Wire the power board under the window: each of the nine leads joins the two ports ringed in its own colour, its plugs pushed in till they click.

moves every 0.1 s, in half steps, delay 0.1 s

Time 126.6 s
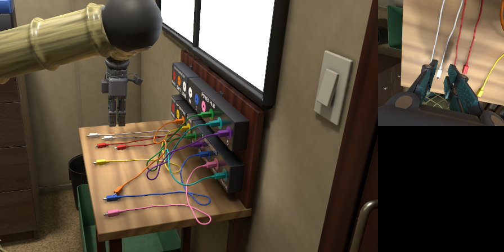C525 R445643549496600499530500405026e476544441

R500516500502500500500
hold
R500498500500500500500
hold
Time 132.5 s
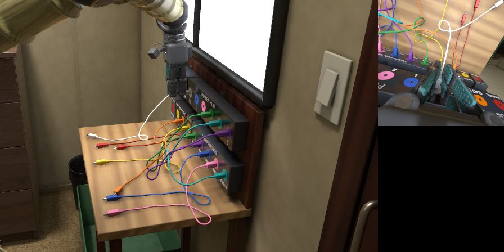C525 R494607534507600502468500595012e462519422

R522500509
R522500509
hold
R502502502500500498500
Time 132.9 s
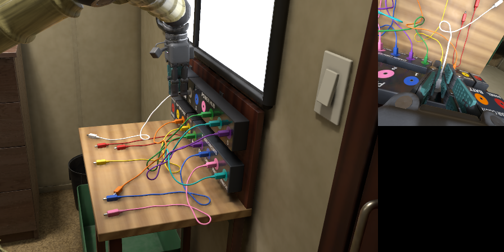C525 R495607535506600501468501595012e462519423

hold
R502500502502500498500
R502500502
hold
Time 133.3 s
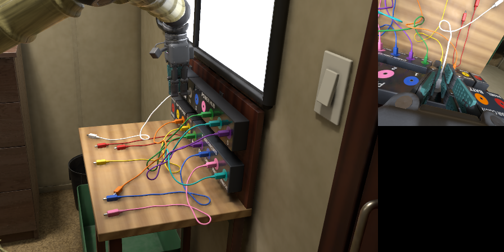C525 R495607535506600502468500595012e462518422

hold
R500500502500500500500
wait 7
R500500500500500500514
hold
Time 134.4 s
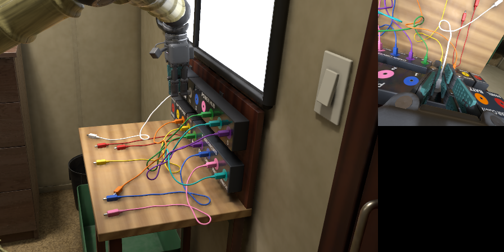C525 R495607535506600502468500595014e462518422

hold
hold
R496498502
R492494500500500498500
R484490496500498498500
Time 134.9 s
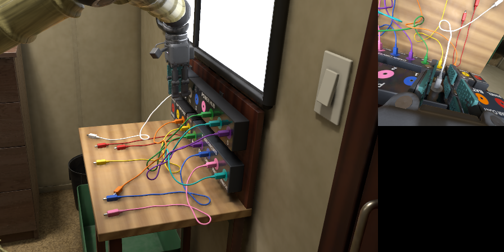C525 R495607535506600502468500595026e462518422

R464482491500490498500
R440476490500476498500
R424478498500454500500e493502472
R418486508498430502500e503514478
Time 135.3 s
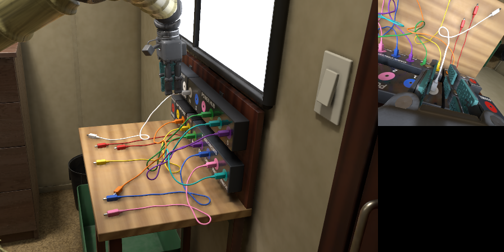C525 R486603533508600503456500590026e459517417

R418494516498408502500e506516490
R415500521498394502500e510516500
R413508523498390500500e514518510
R413520525498388500500e517520519
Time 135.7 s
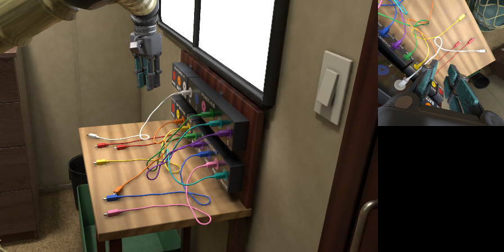C525 R468602536504600506409502541026e461520417

R415540525498388502500e521526529
R417564524498388502500e525530541
R415586523498388502500e530536553
R415600523498390502500e532538565
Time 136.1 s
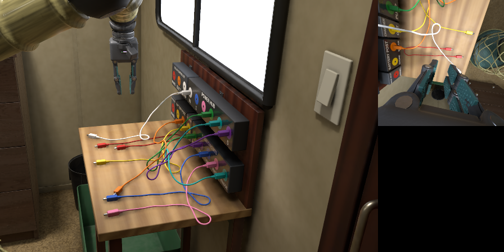C525 R450612541500600506408502460026e466526425

R423608522498400500500e532542571
R433608518500412500500e528544571
R452598513500436502500e524542559
R472584509500460502500e519538547
